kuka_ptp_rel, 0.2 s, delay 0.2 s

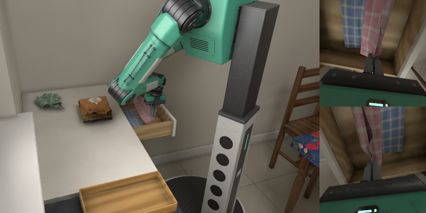R joints 48 24 -89 71 57 -59 -94, 557 -122 759, 3 6 -100, 51 86 7, 3. L joints 30 16 -87 91 29 -81 49, 351 1 760, 3 6 -100, -52 -85 -6, 3. Torso joints 837. Base. Camera -509 1197 1633, 49 -72 -49, -80 -59 7

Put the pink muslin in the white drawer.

R: PTP_REL {A1 -0.71, A2 -1.39, A3 -0.22, A4 -3.03, A5 0.04, A6 0.62, A7 -1.06}
R: GRIP(4.1)
L: PTP_REL {A1 -0.65, A2 -0.72, A3 0.08, A4 -2.63, A5 0.10, A6 2.05, A7 -0.88}
L: GRIP(1.9)
